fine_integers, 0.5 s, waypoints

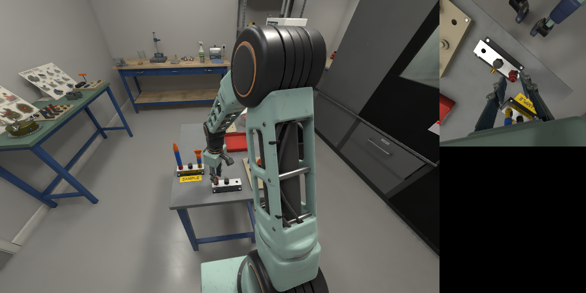R 442 81 74, 0 -1 -100, -80 60 0, 36. Base. Camera 3 124 663, 74 -10 -67, -14 -99 0
44175,8100,7422,14004,-28061,116,3602,0,0,0

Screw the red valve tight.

44139,8084,7202,27399,-15394,31,3604,13,3,2
